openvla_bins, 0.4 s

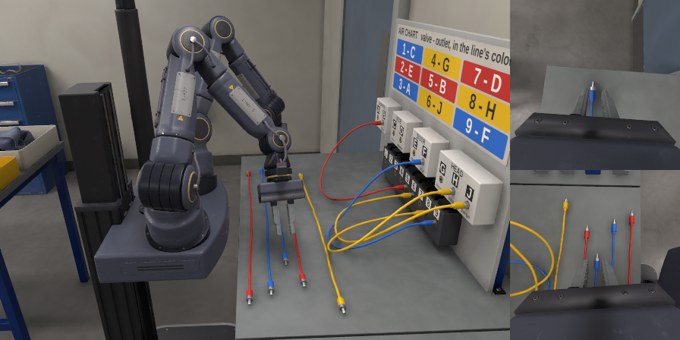R 76 149 1027, 11 99 -11, -99 9 -14, 24. L 68 -88 1636, 3 59 81, 100 -3 -1, 24. Base. Camera 639, -3 -92 -40

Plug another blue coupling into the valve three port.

129 157 141 129 151 138 55 126 141 136 127 127 128 55 128 128 128
